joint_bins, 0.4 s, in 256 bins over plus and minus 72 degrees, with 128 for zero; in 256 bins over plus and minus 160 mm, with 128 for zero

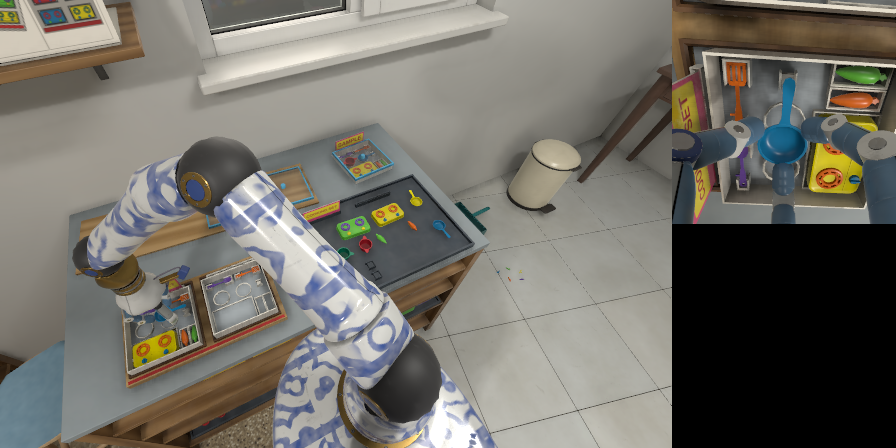R joints -21 51 32 90 -33 48 -87, 443 352 68, 0 1 -100, -89 46 1, 34, tips 0 -25 146, 20 11 147, -23 13 146. Torso joints 514. Base. Camera 7 118 781, 55 -27 -79, -44 -90 0

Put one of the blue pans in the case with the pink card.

128 131 127 129 126 122 128 35 128 128 128 128 128 128 128 128 128 128 128 128 128
